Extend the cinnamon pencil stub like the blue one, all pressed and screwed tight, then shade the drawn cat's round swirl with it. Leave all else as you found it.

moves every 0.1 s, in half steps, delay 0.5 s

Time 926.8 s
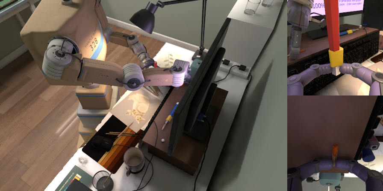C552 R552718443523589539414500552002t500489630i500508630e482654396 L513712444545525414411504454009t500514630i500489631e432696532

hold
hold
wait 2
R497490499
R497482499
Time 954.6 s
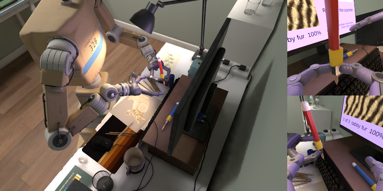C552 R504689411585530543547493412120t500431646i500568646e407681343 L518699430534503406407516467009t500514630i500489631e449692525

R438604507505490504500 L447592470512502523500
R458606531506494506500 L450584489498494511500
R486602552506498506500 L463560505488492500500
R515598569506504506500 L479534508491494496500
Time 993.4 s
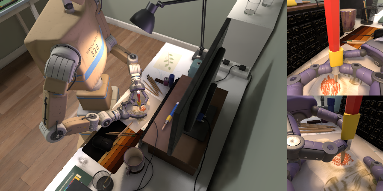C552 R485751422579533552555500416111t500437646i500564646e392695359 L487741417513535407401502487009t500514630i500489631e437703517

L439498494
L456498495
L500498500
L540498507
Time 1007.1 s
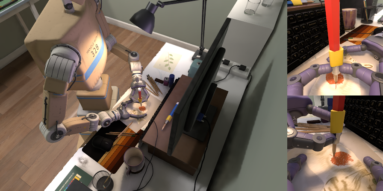C552 R485751422579533552555500416111t500437646i500564646e392695359 L488741423513535407401502487009t500514630i500489631e435704519

L467498497
L450498496
L463498498
L498498501
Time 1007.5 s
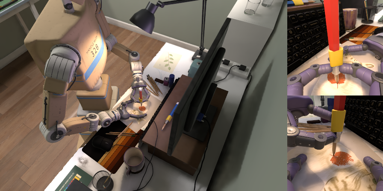C552 R485751422579533552555500416111t500437646i500564646e392695359 L491741424513535407401502487009t500514630i500489631e439703519

R497504499 L529498505
L543498508
R497506499 L533498507
L499498503
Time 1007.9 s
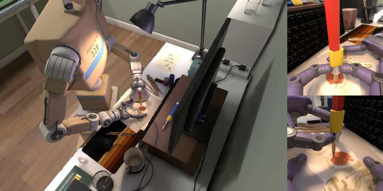C552 R485751422579533552555500416111t500437646i500564646e392695359 L488741423513535407401502487009t500514630i500489631e435704519

L470498498
L455498496
L467498497
L498498501
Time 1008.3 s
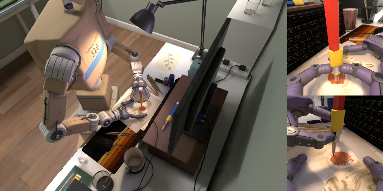C552 R485751422579533552555500417111t500436646i500564646e392695359 L491741424513535407401502487009t500514630i500489631e439703519

L525498505
L538498507
L528498506
L499498503
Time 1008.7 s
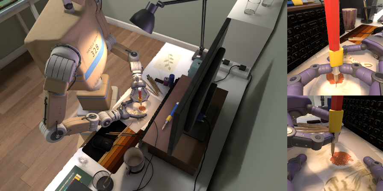C552 R485751422579533552555500416111t500436646i500564646e392695359 L488741424513535407401502487009t500514630i500489631e436704519

L476498499
L463498498
L470498498
L498498501
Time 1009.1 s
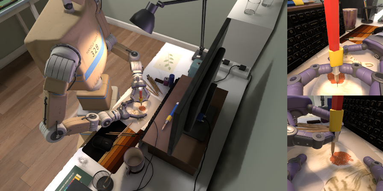C552 R485751422579533552555500416111t500436646i500564646e392695359 L491741424513535407401502487009t500514630i500489631e438703519

L521498503
L530498507t500478483i500534468
L522498505
L502498503
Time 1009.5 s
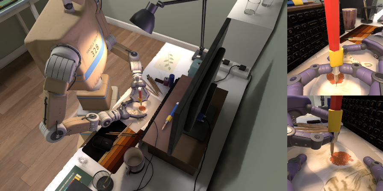C552 R485751422579533552555500416111t500436646i500564646e392695359 L488741424513535407401502487009t500514630i500489631e436704520

L481498500
L471498499
L477498498
L496498500
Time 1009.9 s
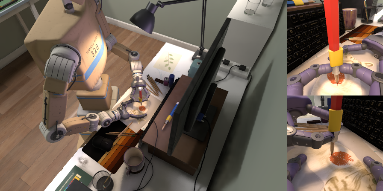C552 R485751422579533552555500416111t500436646i500564646e392695359 L490741425513535407401502487009t500514630i500489631e438704520

L511498502
L518500505
L517500504
hold
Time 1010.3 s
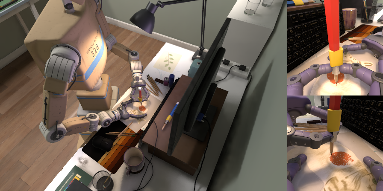C552 R485751422579533552555500416111t500436646i500564646e392695359 L489741425513535407401502487009t500514630i500489631e436704520

hold
hold
R497500499 L499490503
R497494499 L499482503
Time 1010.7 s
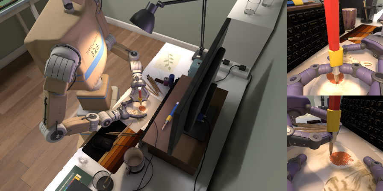C552 R485751422579533552555500416111t500436646i500564646e392695359 L489741425513535407401502487009t500514630i500489631e437704520

R496482500500500500500 L498470501501500497500
R491466496503500501500 L498464501505500492500
R473444479504500500500t500494500i500506500 L499460510518504479500
R456432461503500498500 L502462522530508465500
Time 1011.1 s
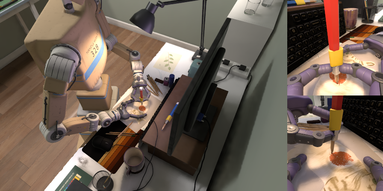C552 R485751422579533552555500416111t500436646i500564646e392695359 L491741425513535407401502487009t500514630i500489631e438703520

R460434459499500498500t500495500 L513462542530516455500
R472450471494500499500 L522462557524522452500
R486470485 L536464572521528451500
L542466580522528453500
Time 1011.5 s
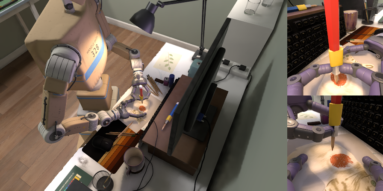C552 R485748421579533552555501416107t500438646i500562647e391694357 L491736425514536408401505487009t500514630i500489631e437704520

L548470583525530453500
L551476584526530455500
L556484583529528456500
L559490585532528458500
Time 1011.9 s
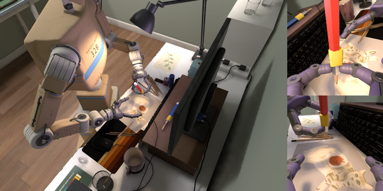C552 R477736414578534552555501417120t500432646i500568647e384684347 L494729433518549415406535501009t500514630i500489631e440704527

L561496580536526460500e563448547
L560502576540524465500e562444541
L563510573543524468500e560442531
L563518569546526468500e559438522
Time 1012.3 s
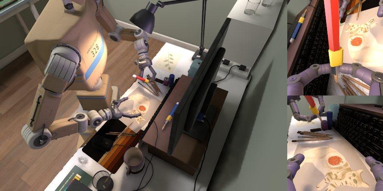C552 R477734413579534552555500417120t500431646i500568647e383683346 L503724449518557420425561527009t500514630i500489631e452698540

L562526560547526473500e554444506
L562532556549526476500
L559540548548528479500
L559548541548530481500
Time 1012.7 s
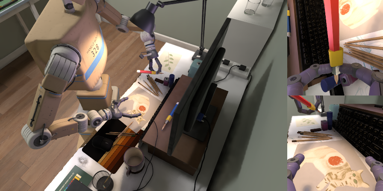C552 R477734413579534552555500416120t500431646i500568647e383683346 L516723466523570433452568555009t500514630i500489631e464689550

L554558529546532487500
L551564520543532489500
L537556510532526494500
L524540504521518496500
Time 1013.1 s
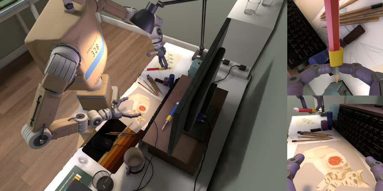C552 R477734413579534552555500416120t500431646i500568647e383683346 L530729480528584454479552582009t500514630i500489631e475677551

L509522499511510498500
L500506500504504500500
hold
hold
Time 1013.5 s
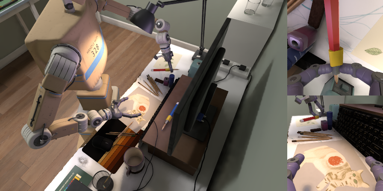C552 R477735413579534552555500416120t500431646i500568647e383683346 L542742488528593476504524597009t500514630i500489631e483671542

hold
hold
L497504499499498503500
L497512499500498504500
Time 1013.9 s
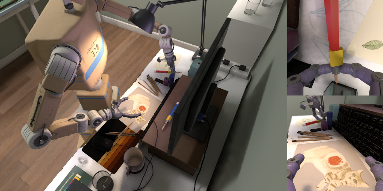C552 R477734413579534552555500416120t500431646i500568647e383683346 L545748488528595483513514598009t500514630i500489631e485669535

L498516501502500506500
L498516501502500506500
L498508501500500504500
hold
hold
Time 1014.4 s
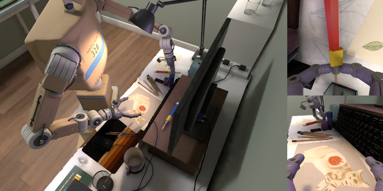C552 R477735413579534552555500416120t500431646i500568647e383683346 L545749488527595483512514598009t500514630i500489631e485669534

hold
hold
hold
hold
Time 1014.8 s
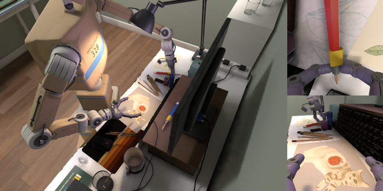C552 R477735413579534552555500416120t500431646i500568647e383683346 L545752488523596484512514598009t500514630i500489631e486668529

hold
L497498502
L497500502
L497502502
L498502501
L498502501
L498496501
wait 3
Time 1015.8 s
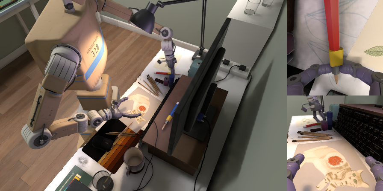C552 R477735413579534552555500416120t500431646i500568647e383683346 L545752488523596484512514598009t500514630i500489631e486668529

hold
hold
Lt500483488i500527479
Lt500495497i500509495
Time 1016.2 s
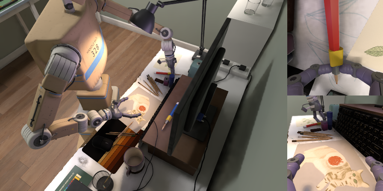C552 R477735413579534552555500416120t500431646i500568647e383683346 L545752488523596484512514598009t500514630i500489631e486668529

Lt500501500i500499500
Lt500504500i500497500
Lt500505500i500494500
Lt500509500i500490499
Lt500505499i500492499
Lt500501500i500496500
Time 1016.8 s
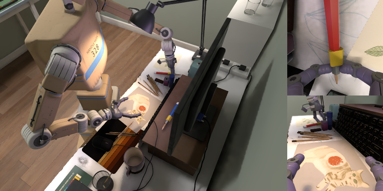C552 R477735413579534552555500416120t500431646i500568647e383683346 L545752488523596484512514598009t500514630i500489631e486668529

Li500499500
Lt500499500
hold
L497496502
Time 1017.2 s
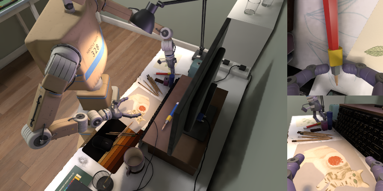C552 R477735413579534552555500416120t500431646i500568647e383683346 L545752488523596484512514598025t500522630i500481631e486668529

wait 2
L498494501
hold
L498494501
hold
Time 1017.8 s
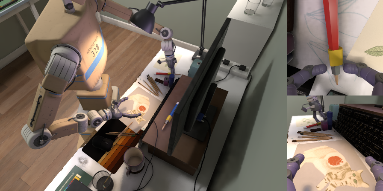C552 R477735413579534552555500416120t500431646i500568647e383683346 L545752488523596484512514598027t500522630i500478631e486668529

hold
L497494502t500501500i500499500
L497482502t500502500
L497466502
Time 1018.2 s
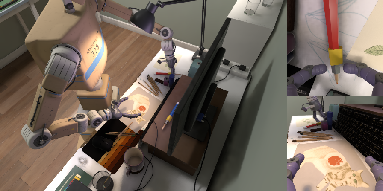C552 R477735413579534552555500416120t500431646i500568647e383683346 L545752488523596484512514598027t500522630i500478631e486668529

L499450503
L498442501
L498434501
L497434502
L498456501
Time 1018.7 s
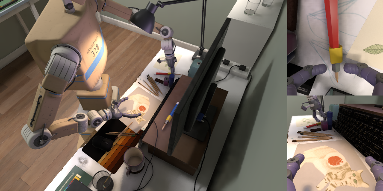C552 R477735413579534552555500416120t500431646i500568647e383683346 L545750488523596484512514598029t500523630i500478631e486668530

L498482501
hold
hold
hold
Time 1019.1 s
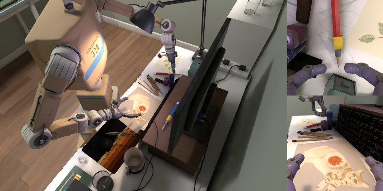C552 R477735413579534552555500417120t500431646i500568647e383683346 L545738488523596484512514598030t500524630i500478631e488664534

hold
hold
hold
hold
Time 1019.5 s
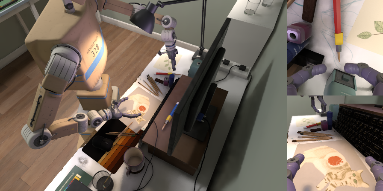C552 R477735413579534552555500416120t500431646i500568647e383683346 L545734488523596484512514598030t500524630i500478631e489662534

hold
hold
hold
hold
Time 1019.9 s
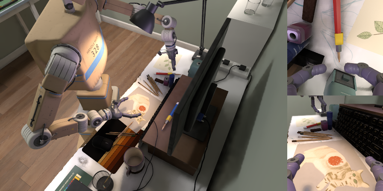C552 R477735413579534552555500416120t500431646i500568647e383683346 L545734488523596484512514598030t500524630i500478631e489662534

hold
hold
hold
hold
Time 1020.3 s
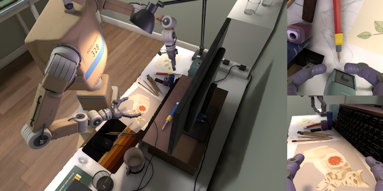C552 R477735413579534552555500416120t500431646i500568647e383683346 L545734488523596484512514598030t500524630i500478631e489662534

done
